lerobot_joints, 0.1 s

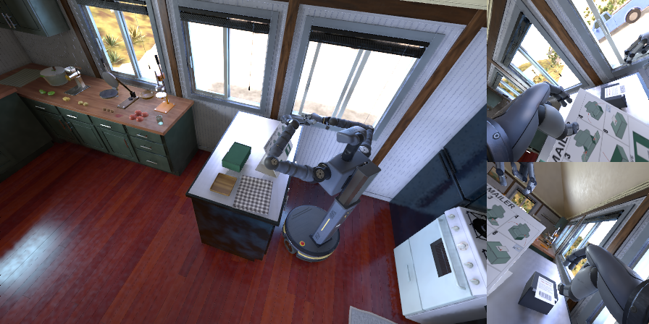R joints 92 61 -80 120 46 -28 50, 575 -105 211, 55 44 -71, 55 44 71, 37, tips 15 21 124, 23 73 126, 7 73 126, -10 40 66, -22 39 60. L joints 124 59 -84 116 80 -66 46, 520 176 312, 40 -14 -91, -85 31 -42, 42, tips 15 -18 124, 24 -75 125, 6 -75 125, -10 -41 66, -21 -39 60. Torso joints 616. Base. Camera -505 1144 1327, 59 -35 -73, -47 -88 4
{"right_j1.pos": 91.6, "right_j2.pos": 60.6, "right_j3.pos": -79.5, "right_j4.pos": 119.9, "right_j5.pos": 46.1, "right_j6.pos": -27.7, "right_j7.pos": 50.1, "right_grip.pos": 38, "right_thumb_x.pos": 14.8, "right_thumb_y.pos": 21.1, "right_thumb_z.pos": 124.3, "right_index_x.pos": 23.5, "right_index_y.pos": 72.7, "right_index_z.pos": 125.6, "right_middle_x.pos": 6.5, "right_middle_y.pos": 72.7, "right_middle_z.pos": 125.5, "right_ring_x.pos": -9.8, "right_ring_y.pos": 40.2, "right_ring_z.pos": 66.1, "right_little_x.pos": -21.6, "right_little_y.pos": 39.2, "right_little_z.pos": 59.9, "left_j1.pos": 123.8, "left_j2.pos": 59.4, "left_j3.pos": -83.7, "left_j4.pos": 116.5, "left_j5.pos": 80.2, "left_j6.pos": -66.4, "left_j7.pos": 45.5, "left_grip.pos": 43, "left_thumb_x.pos": 15.0, "left_thumb_y.pos": -18.4, "left_thumb_z.pos": 124.5, "left_index_x.pos": 23.9, "left_index_y.pos": -75.2, "left_index_z.pos": 125.4, "left_middle_x.pos": 6.4, "left_middle_y.pos": -75.1, "left_middle_z.pos": 125.2, "left_ring_x.pos": -9.6, "left_ring_y.pos": -40.5, "left_ring_z.pos": 66.2, "left_little_x.pos": -21.4, "left_little_y.pos": -39.0, "left_little_z.pos": 59.6, "t1.pos": 615.8, "forward.pos": 0.0, "left.pos": 0.0, "turn_left.pos": 0.0}

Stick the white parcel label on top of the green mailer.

{"right_j1.pos": 88.9, "right_j2.pos": 61.7, "right_j3.pos": -80.7, "right_j4.pos": 118.1, "right_j5.pos": 45.5, "right_j6.pos": -23.0, "right_j7.pos": 48.0, "right_grip.pos": 38, "right_thumb_x.pos": 15.3, "right_thumb_y.pos": 20.7, "right_thumb_z.pos": 124.9, "right_index_x.pos": 23.4, "right_index_y.pos": 72.7, "right_index_z.pos": 125.9, "right_middle_x.pos": 6.5, "right_middle_y.pos": 72.1, "right_middle_z.pos": 125.6, "right_ring_x.pos": -9.9, "right_ring_y.pos": 40.5, "right_ring_z.pos": 66.6, "right_little_x.pos": -21.4, "right_little_y.pos": 39.3, "right_little_z.pos": 59.9, "left_j1.pos": 123.8, "left_j2.pos": 59.2, "left_j3.pos": -83.7, "left_j4.pos": 116.4, "left_j5.pos": 80.1, "left_j6.pos": -66.5, "left_j7.pos": 45.6, "left_grip.pos": 44, "left_thumb_x.pos": 15.4, "left_thumb_y.pos": -18.4, "left_thumb_z.pos": 124.7, "left_index_x.pos": 23.9, "left_index_y.pos": -75.3, "left_index_z.pos": 125.4, "left_middle_x.pos": 6.4, "left_middle_y.pos": -75.2, "left_middle_z.pos": 125.3, "left_ring_x.pos": -9.6, "left_ring_y.pos": -40.6, "left_ring_z.pos": 66.3, "left_little_x.pos": -21.3, "left_little_y.pos": -39.0, "left_little_z.pos": 60.1, "t1.pos": 615.7, "forward.pos": 0.0, "left.pos": 0.0, "turn_left.pos": 0.0}
